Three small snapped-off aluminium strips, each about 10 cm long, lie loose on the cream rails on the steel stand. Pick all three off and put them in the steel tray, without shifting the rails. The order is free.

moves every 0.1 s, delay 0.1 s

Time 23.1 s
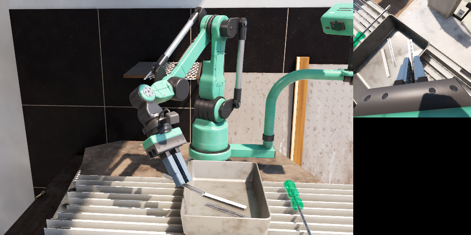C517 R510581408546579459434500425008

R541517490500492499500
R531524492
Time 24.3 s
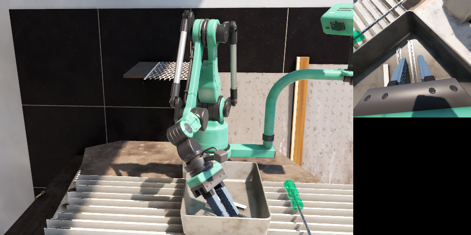C517 R527596404551578464442500419022

R499479501
R497467502
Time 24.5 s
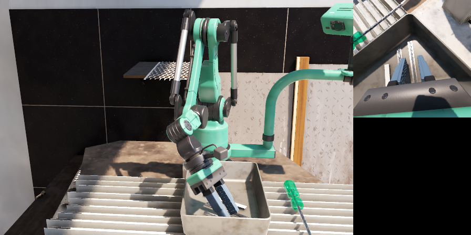C517 R526592404551578464442500419022

R495460503500500500540
R492456505500500500540
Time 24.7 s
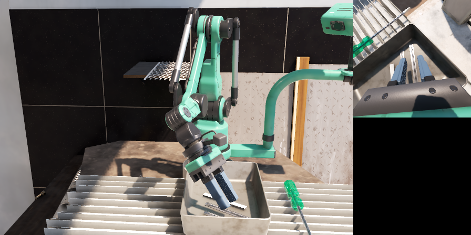C517 R525584405551578464442500419022

R491457507500500500540
R492463507499500500540
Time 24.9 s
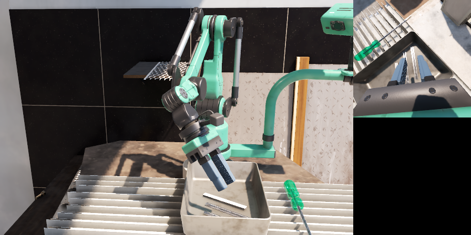C517 R523575406550579464442500419037

R493471506500500500539
R496484503
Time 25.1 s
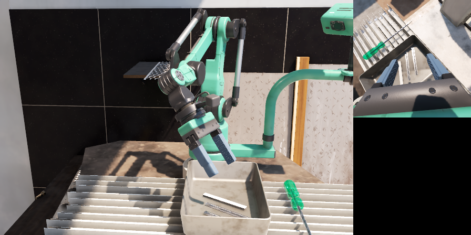C517 R522569407550579464442500419062

hold
hold
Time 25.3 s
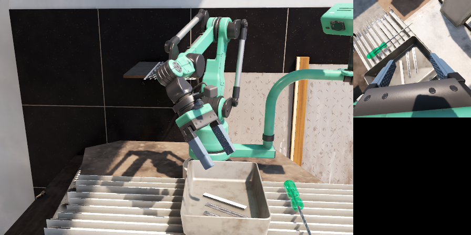C517 R521567408550579464442500419076

hold
hold
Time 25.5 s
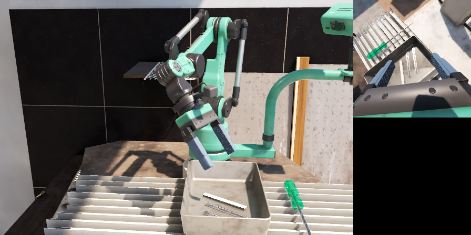C517 R522567408550579464442500419076

hold
hold
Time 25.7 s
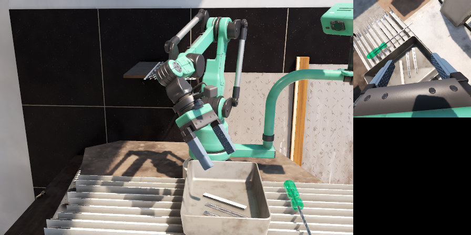C517 R522567408550579464442500419076

hold
hold
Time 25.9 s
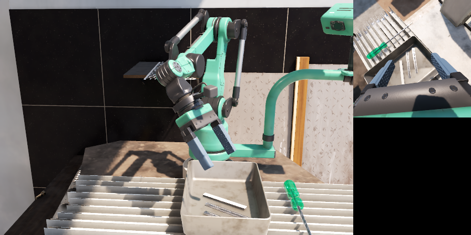C517 R522567408550579464442500419076

hold
hold
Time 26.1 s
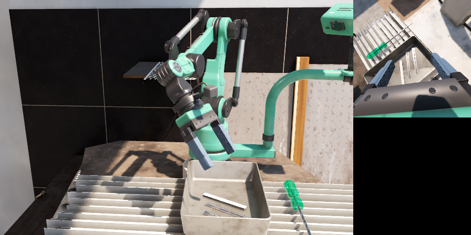C517 R522567408550579464442500419076

done
